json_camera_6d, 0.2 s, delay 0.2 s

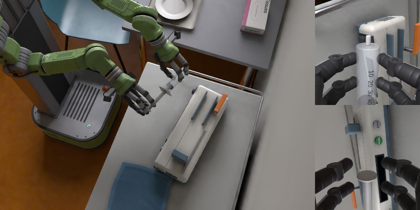R -38 11 1267, 69 71 13, -29 11 95, 36, tips 18 -26 147, 18 26 147, -18 26 147, -18 -27 146. L 81 -112 1314, 49 69 54, 57 22 -79, 23, tips 18 19 145, 18 -19 146, -18 -19 146, -18 19 146. Camera 2199, -2 -39 -92
{"right": {"position": [-0.038, 0.011, 1.267], "rotation": [-0.660, 0.698, -0.278, -0.290, 0.105, 0.951], "gripper": 0.036, "thumb": [0.018, -0.026, 0.147], "index": [0.018, 0.026, 0.147], "middle": [-0.018, 0.026, 0.147], "ring": [-0.018, -0.027, 0.146]}, "left": {"position": [0.081, -0.112, 1.314], "rotation": [0.661, -0.694, 0.285, 0.569, 0.216, -0.793], "gripper": 0.023, "thumb": [0.018, 0.019, 0.145], "index": [0.018, -0.019, 0.146], "middle": [-0.018, -0.019, 0.146], "ring": [-0.018, 0.019, 0.146]}}

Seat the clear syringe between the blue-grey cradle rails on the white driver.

{"right": {"position": [0.000, -0.028, 1.282], "rotation": [-0.659, 0.699, -0.278, -0.290, 0.104, 0.951], "gripper": 0.026, "thumb": [0.018, -0.021, 0.147], "index": [0.018, 0.021, 0.147], "middle": [-0.018, 0.021, 0.147], "ring": [-0.018, -0.022, 0.146]}, "left": {"position": [0.082, -0.112, 1.314], "rotation": [0.661, -0.693, 0.286, 0.570, 0.216, -0.793], "gripper": 0.008, "thumb": [0.018, -0.004, 0.135], "index": [0.018, 0.014, 0.128], "middle": [-0.018, 0.014, 0.128], "ring": [-0.018, -0.014, 0.129]}}
